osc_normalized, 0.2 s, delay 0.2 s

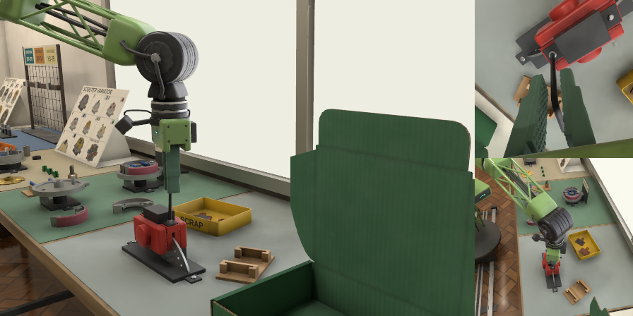R 1036 -89 144, -2 0 -100, -48 88 1, 15. Base. Camera 1285 -922 395, -15 97 -21, 99 15 -2

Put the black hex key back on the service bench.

[0.005, 0.004, 0.024, 0.000, 0.000, 0.000, 0.54, 0.000, 0.000, 0.000]
